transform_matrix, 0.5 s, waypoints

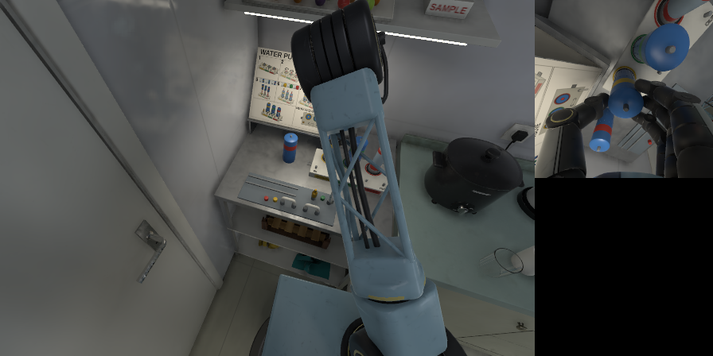R 784 137 979, -1 0 -100, -90 -44 1, 50, tips 0 -35 175, 30 25 176, 0 39 178, -30 25 176. Base. Camera 12 223 1673, 57 15 -81, 25 -97 0
matrix: 0.443 -0.896 -0.010 0.784 -0.896 -0.443 0.000 0.137 -0.004 0.009 -1.000 0.979; gripper: 0.050; thumb: 0.000 -0.035 0.175; index: 0.030 0.025 0.176; middle: 0.000 0.039 0.178; ring: -0.030 0.025 0.176
base: 0.000 0.000 0.000

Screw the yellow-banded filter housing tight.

matrix: -0.069 -0.998 -0.006 0.783 -0.998 0.069 0.006 0.137 -0.005 0.007 -1.000 0.979; gripper: 0.036; thumb: 0.000 -0.008 0.166; index: 0.030 0.019 0.174; middle: 0.000 0.016 0.173; ring: -0.030 0.020 0.175
